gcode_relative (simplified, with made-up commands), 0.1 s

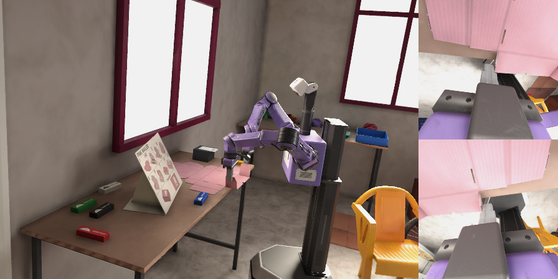R 357 -55 63, 4 13 -99, -32 -94 -13, 0. L 450 219 63, -5 -13 -99, -32 -94 14, 0. Base. Camera 489 2154 731, 4 -97 -23, -99 -7 9

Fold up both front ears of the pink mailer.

T1 G91 G1 X3.9 Y11.4 Z-2.3
T2 G91 G1 X-4.3 Y-11.1 Z-1.6
